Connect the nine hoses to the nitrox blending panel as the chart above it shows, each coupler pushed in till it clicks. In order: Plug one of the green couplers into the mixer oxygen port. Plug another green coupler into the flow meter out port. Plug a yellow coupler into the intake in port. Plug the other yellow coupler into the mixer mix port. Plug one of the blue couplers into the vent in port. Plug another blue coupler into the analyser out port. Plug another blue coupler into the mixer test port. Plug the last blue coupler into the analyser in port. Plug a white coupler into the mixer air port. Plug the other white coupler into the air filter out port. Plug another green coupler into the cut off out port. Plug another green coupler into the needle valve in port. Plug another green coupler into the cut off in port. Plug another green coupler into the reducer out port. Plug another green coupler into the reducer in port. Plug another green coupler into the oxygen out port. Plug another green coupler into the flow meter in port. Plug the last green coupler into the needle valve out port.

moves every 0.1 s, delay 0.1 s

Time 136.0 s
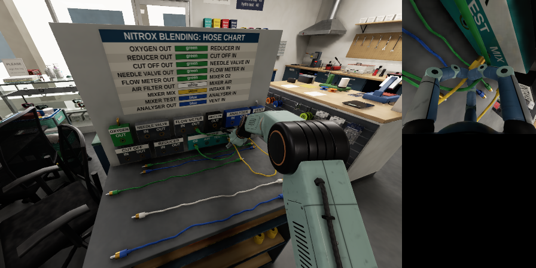C532 R547628427490581558578471555001t500492634i507502628m496509634e550545310 E483532

R503503491499501500500
R503503493
R502502495499501501500
hold
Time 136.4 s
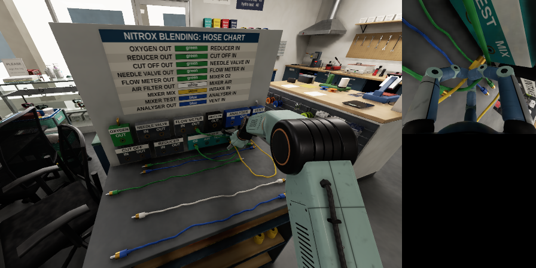C532 R547628424490581558578471555001t500492634i507502628m496509634e550543309 E483532

hold
R501502500
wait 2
R500502503501500500500
R499503505502499501500
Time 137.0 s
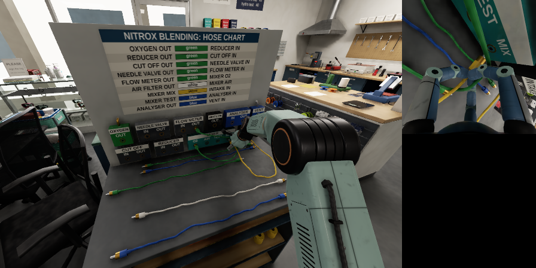C532 R548628424490581558579471554001t500492634i507502628m496509634e550543308 E483532

R499504506502498501500
R500504506503498501500
R500503506503498501500
R500503505502499501500
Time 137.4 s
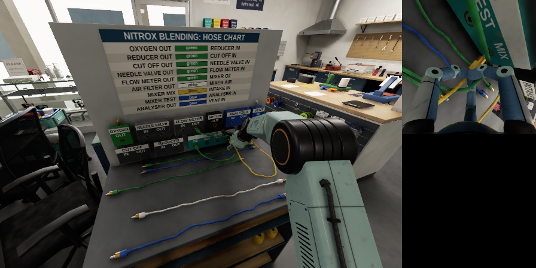C532 R547629426487578561577469555001t500492634i507502628m496509634e550544309 E483532

R499502506
R499502506
R499502507
R499502506
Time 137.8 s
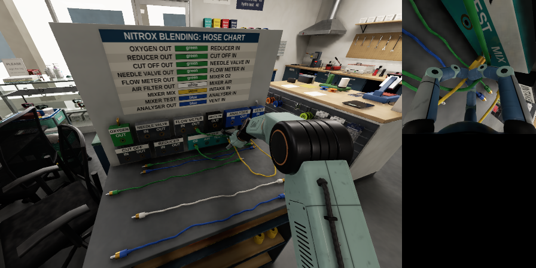C532 R547629428487577562577469555001t500492634i507502628m496509634e550545310 E483532

R499502508
R498503510
R497502512
R496502514
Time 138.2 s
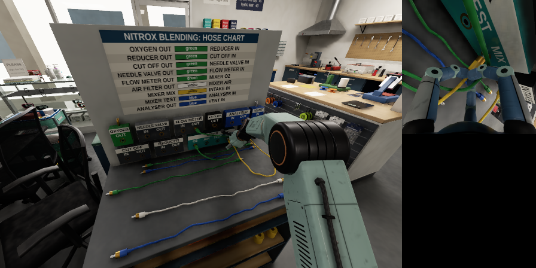C532 R546629430487578562577469555000t500492634i504499623m495509634e550546312 E483532

R500502502500500500500i487496493
R499499500t500521483i496501502
R498500501t500520484m521479475
Rt500519484i498501502m520477475
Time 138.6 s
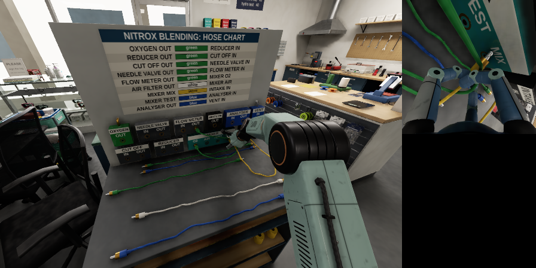C532 R547630429487577562577469555001t500496632i493494618m498513633e550546311 E483532

hold
Rt500520483i498500501m520476474
hold
hold
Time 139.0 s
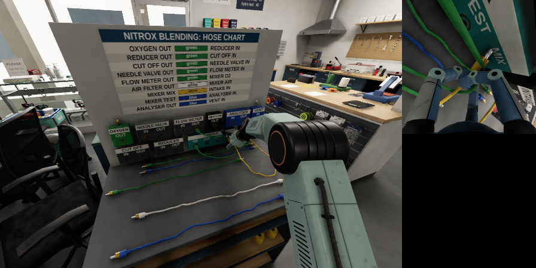C532 R546630429487577562577469555001t500497633i492494618m501514633e550546311 E483532

R499500502t500520483i497500500m519475474
R498500504
R498500506
R498500506i498499500m519474473
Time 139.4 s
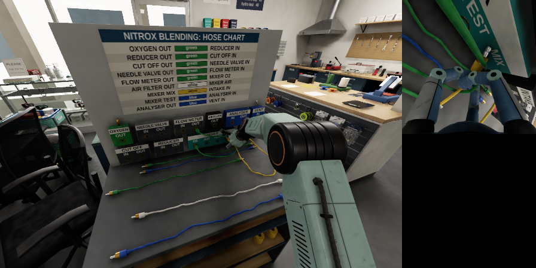C532 R546629431487577562577469555003t500498633i490494618m503514633e550547312 E483532

R498500506
R499501506500499500500t500517486i500501503m513475480
R499500506
R499500504
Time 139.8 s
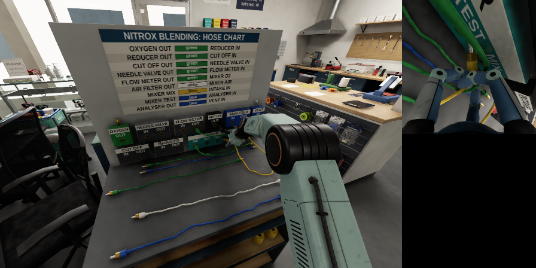C532 R545629433486577562577469556003t500499634i491492618m510511630e550549313 E483532

Rt500517484i499502502m509478482
hold
Rt500517483i498501501m510477481
Rt500517484i498502502m509478482
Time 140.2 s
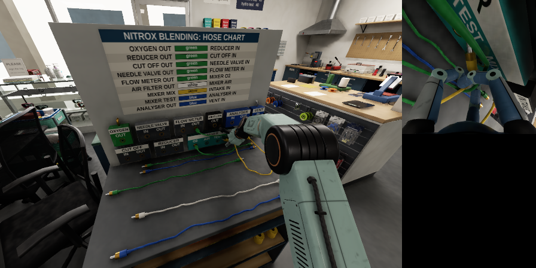C532 R545629434486577562577469556003t500499634i491492618m510511630e550549314 E483532

R501500498t500514487i501503504m506479486
R503500495t500512489i503505506m503481490
R504500490t500510492i506507509m500483494
R506499486501500500500t500507494i509508511m497485497
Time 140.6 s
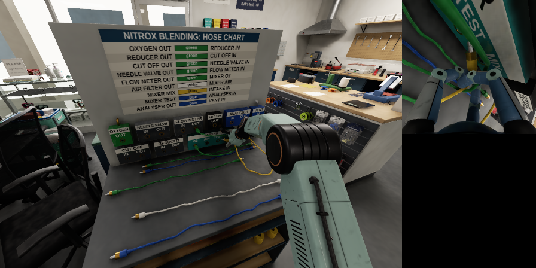C532 R546629431486577562577469556003t500499634i492492619m510511630e550547312 E483532

R507499485t500505495i511509512m494486499
R506500486
R504501489i510509511
R503500492
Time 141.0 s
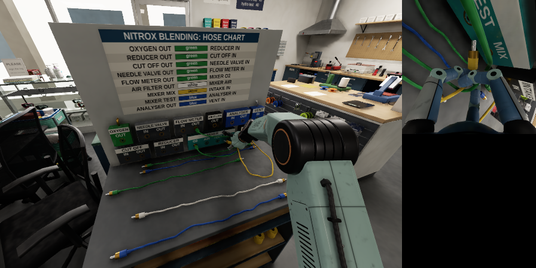C532 R548629426486577563577468556003t500496636i493493620m509511631e550544309 E483532

R502500495m498489497
Rt500507494i508507510m500490496
Rt500508494m501489495
Rt500508493i507507509m502489494
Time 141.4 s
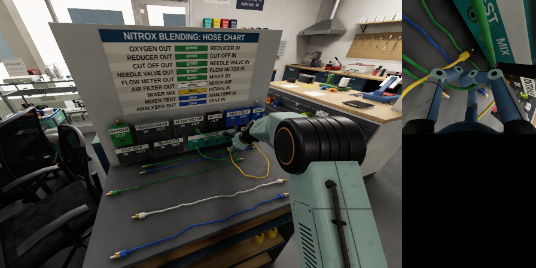C532 R549629424487577563577468556000t500498635i493494620m505507632e551542307 E483532

Rt500509493i507506509
Rt500509492i506506508m503488493
Rm504488492
Rt500510492i505505508
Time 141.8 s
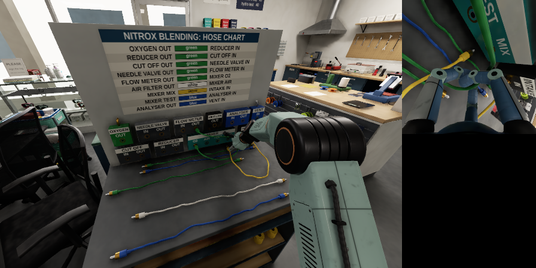C532 R549629424486577563577468556000t500498635i493494619m506507632e551542307 E483532

Rt500510491m505487491
Rt500511490i504505507m505487490
Ri503504507m506487490
Rt500512490i503504506m506486489
Rt500512489i502504506m507486488
Rt500513489
Rt500513488i501503505m508485487
Rm509485486
Rt500514487i501503504m509485485
Ri500502504m510484485
Rt500515486i500502503m510484484
Ri499502503m511484483
Rt500516485
Ri498501502m512483482
Rm512483481
Rt500517484i497501501m513483480
hold
Rt500517483i497500500m513482479
Rt500518483i496500500m514482478
Rt500518482i496500499m514481477
Ri495500499m515481476
Rt500518481
hold
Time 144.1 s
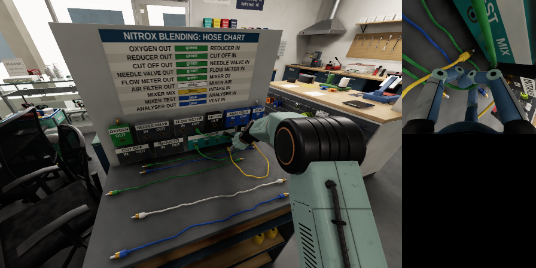C532 R549629424486577563577468556000t500500634i490492617m508507631e551542307 E483532

Rt500517483i499502503
Rm511481480
hold
hold
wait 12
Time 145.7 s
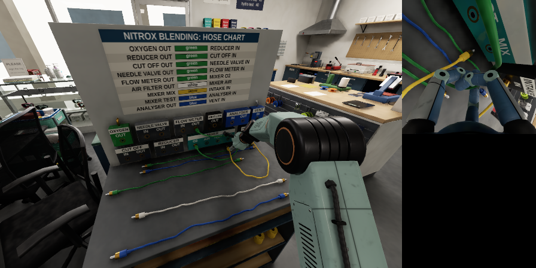C532 R549629424486577563577468556005t500502632i488490615m512507628e551542307 E483532

Rt500513486i502504505m510485482
Rt500500494i513510512m500491492
Rt500482499i527518516m481503502
Rt500476502i532521517m469509505
Rt500481501i532521517m469506503
Rt500488500i528519511m475506501
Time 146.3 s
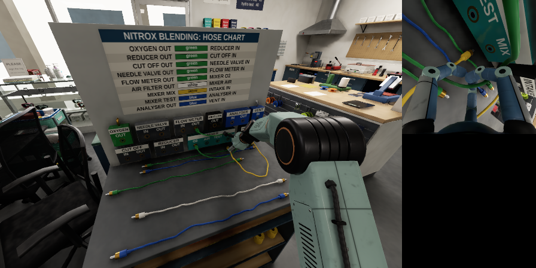C532 R549629424486577563577468556021t500480633i514507630m486513632e551542307 E483532

Ri520514505m484501500
Rt500496500i513510502m497499500
Rt500497500m503498500
Rt500504499i500501499m503500499
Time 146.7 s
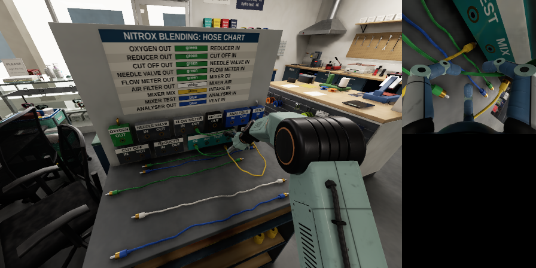C532 R549629424487577563577468556044t500475632i531518634m473514632e551542307 E483532

Rt500508498i490494497m506498497
Rt500512496i483490493m511494494
Rt500512494i480489490m514492491
R501499499t500491503i499500502m497501504
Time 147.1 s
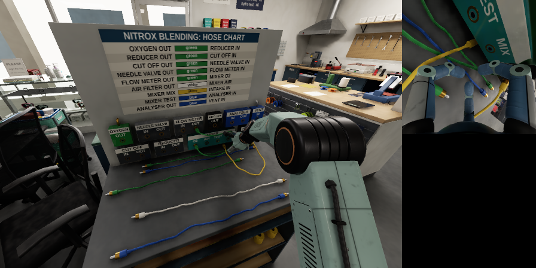C532 R549629424487577563577468556022t500485629i520511629m483510628e551542307 E483532

R501497498i507504506m493504506
R501496497i510507507
R501495496i507505504
R501493494
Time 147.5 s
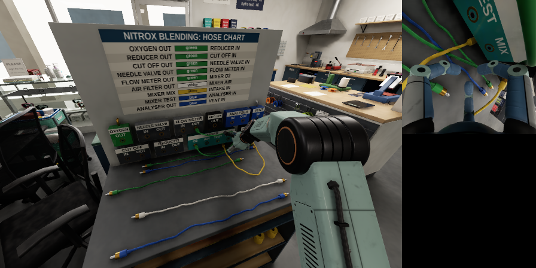C532 R549627423487577563577468556036t500474633i524514634m479512632e551541306 E483532

R502491492
R503488489i501501500
R503487486i500500499
R504486483i499500499
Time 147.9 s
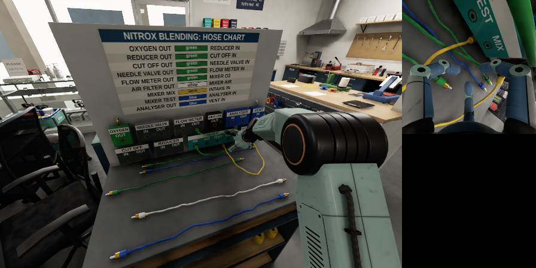C532 R550623419487577563577468556038t500474633i525515635m478512632e551538303 E483532

R505487482i499500499
R504489484i499499499
R503492489i498499499
R501496495
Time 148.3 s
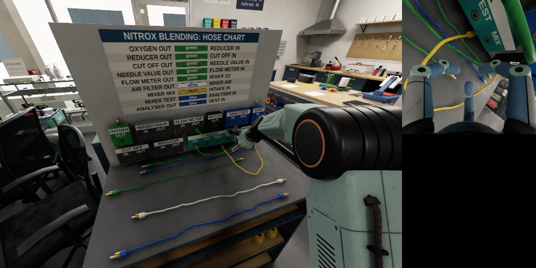C532 R552618412486577563577468556036t500474633i524514633m478512632e551532295 E483532

hold
R500500500i499500499
hold
hold
R501498499499501502500t500496500i503502500m496502500
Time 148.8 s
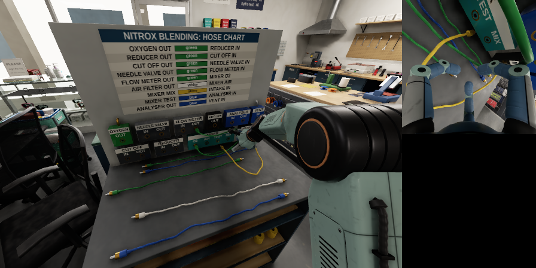C532 R552618411487577563577468556035t500474633i522513632m478512632e551532294 E483532

R501496499498501505500t500492504i513508509m488507509
R501495499498500507500t500489508i515509511
R501495499497499509500t500492506i514508509
R502494499496500511500t500495503i509505504
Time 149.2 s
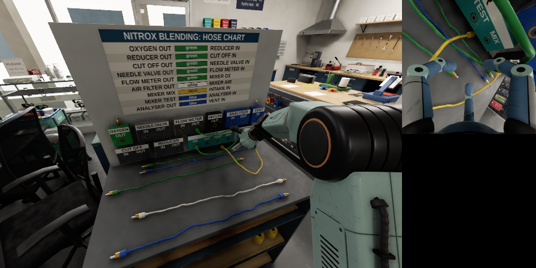C532 R552616410479577560579478557062t500463640i536521642m467519641e552532295 E483532

R502494499496500512500t500498501
R501494499496500512500t500498502i502502501
R502495499496500512500t500500499i499501500
R502495499496500513500t500499500i497500499
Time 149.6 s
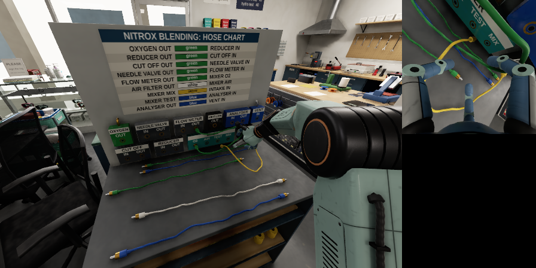C532 R552613410466576555582495557066t500461641i540522644m467519641e555533297 E483532

R502495499496500513500i496499498
R502494499496500512500i496500498
R503495498496500512500i497500498
R503495499497500511500
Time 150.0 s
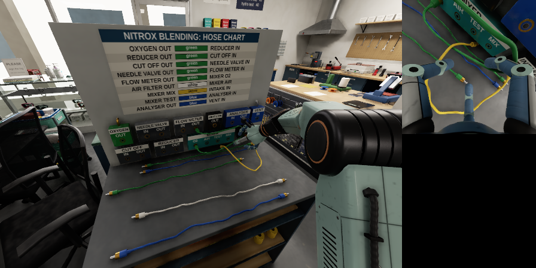C532 R552611409454572551581511557063t500460641i535520642m467519641e558535299 E483532

R502495499498500509500t500501500i499501499
R501496499498500507500
R501497499498500505500i500499500
Ri500499500
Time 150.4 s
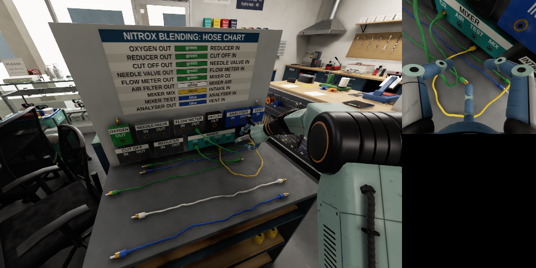C532 R553609409445568549579523556062t500461641i534521641m467519641e561537301 E483532

hold
hold
hold
hold
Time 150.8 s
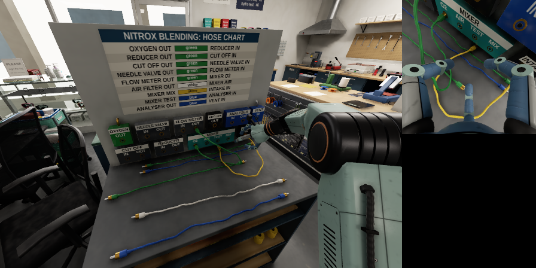C532 R553609409445568549579525556062t500461641i534520641m467519641e561537301 E483532

hold
hold
hold
hold
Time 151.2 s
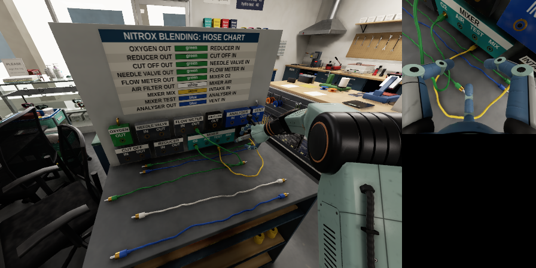C532 R553609409445568549579525556062t500461641i534520641m467519641e561537301 E483532

hold
R505500493501494498500t500501499i498498497m501499497
R510499486501488495500t500507495i489494492m510494492
R514500482501482493500t500511491
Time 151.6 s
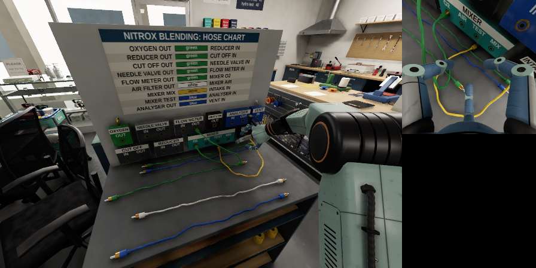C532 R554609407443568546576522561059t500462641i532518639m468518639e562537301 E483532

R515501481502478491500t500509493i492496495m508496495
R515504481503474490500i498498498m501500498
R515505481505472490500t500502499i499499499m502499499
R514507482506471490500t500497503i496497498m505497498
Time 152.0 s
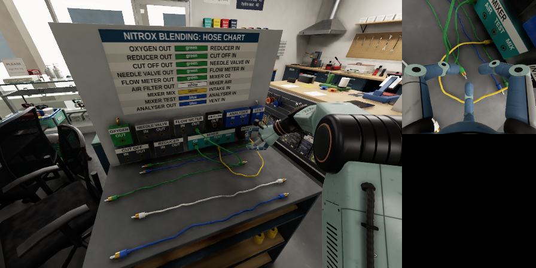C532 R561610397440576527549508587038t500473633i523513632m476514633e566539303 E483532

R512508483506471491500t500501501i488493494m513493493
R511509484507471492500t500503499i500500501m501500500
R510512484508471492500t500503498m496502502
R509514484509471493500
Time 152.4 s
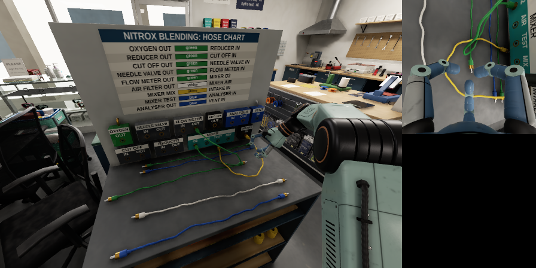C532 R565613390442581512513495599029t500474633i518510631m483510630e568542305 E483532

R507516485510471495500i503502501
R506519485510472496500
R505523485510472497500
R502525488509477498500
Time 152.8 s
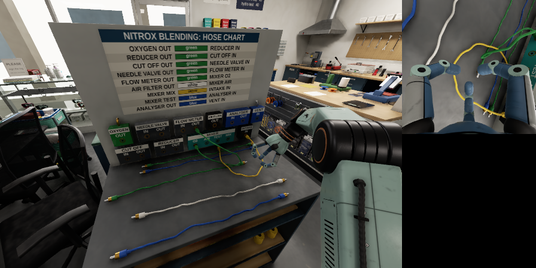C532 R568621383446584500470480593035t500475633i522513633m478513632e569543307 E483532

R499526490507483499500
R496521493504491499500
R495515496501497500500
R496508499
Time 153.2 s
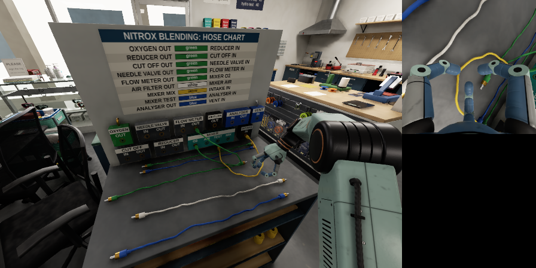C532 R568631379447585496451473583035t500475633i522513633m478513632e569545308 E483532

hold
hold
hold
R492507501500503499500
R485514502500505499500
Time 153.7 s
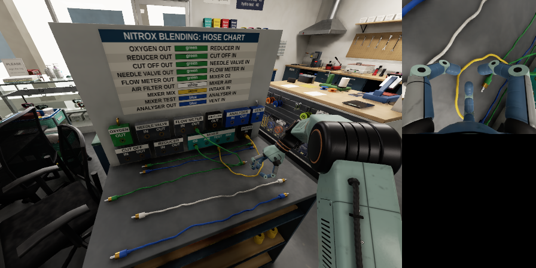C532 R567632379447585496451473583035t500475633i522513633m478513632e568545308 E483532

R484518501500505500500
R489519501500504500500
R494517501
R498512500
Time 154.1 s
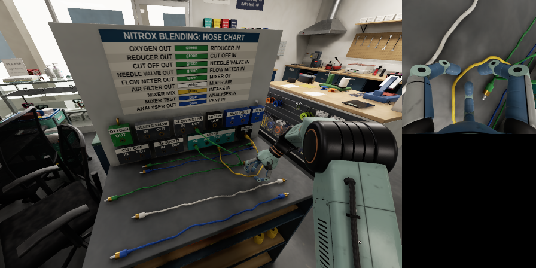C532 R561640379447585499456474586035t500475633i522513633m478513632e566545309 E483532

R499506500
R500504500
Rt500499501
hold
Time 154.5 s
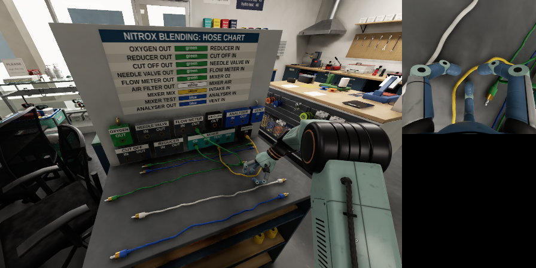C532 R561642380448585499457474586034t500475632i522513633m479513632e566546310 E483532

Rt500505501i495497500m503497501
hold
Rm504497501
R499503501t500503500i495497500m504497500
Rt500503500i495497500m504497500
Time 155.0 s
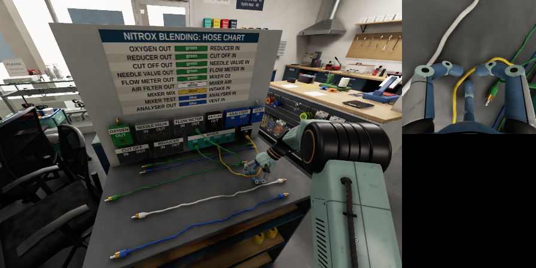C532 R561642380448585499456474586025t500480633i518510633m483510633e566546310 E483532

Rt500504500i495497500m505497500
Rt500504500i495497500m505497500
Rt500504500i495497500m505497500
Rt500504500i495497500m505497500
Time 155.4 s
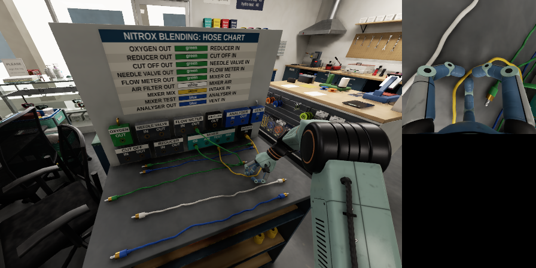C532 R561643380448585499457474586015t500483632i512507633m487507633e566546310 E483532

Rt500504500i495497499m505497499
Rt500504500i495497499m505497499
Rt500504500i495497500m505497500
Rt500505500
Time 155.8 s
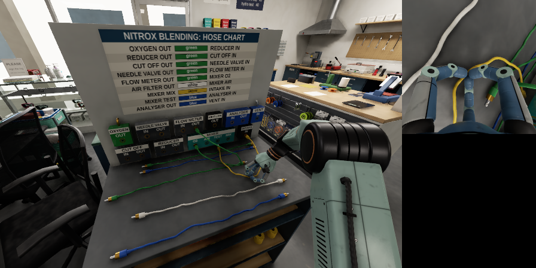C532 R560643380448585499457474586002t500489633i507503633m493504633e566546310 E483532

Rt500505500i495497499m505497499
Rt500501499i497499498m503499498
Rt500509494i488494491m512493490
Rt500515488i481489481m520488480
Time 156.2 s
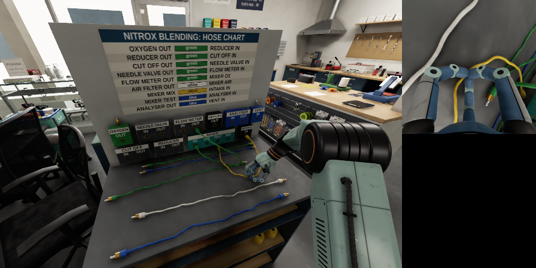C532 R561643380448585500457474586000t500490634i505502634m493504635e566546310 E483532

Rt500520483i476487473m525485472
hold
Rm525485473
hold
